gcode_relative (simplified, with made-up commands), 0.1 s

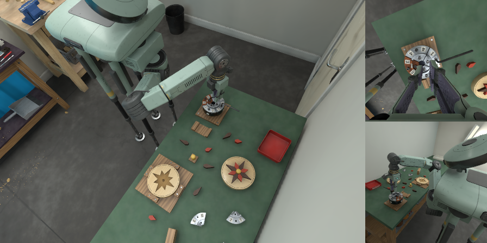R 573 6 149, 1 0 -100, 94 -34 1, 15. Base. Camera 824 -537 996, -33 36 -87, 85 52 -11

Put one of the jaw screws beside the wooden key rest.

G91 G1 X-7.7 Y0.5 Z-0.3 A0.0 B0.1 C-11.5 S15.0
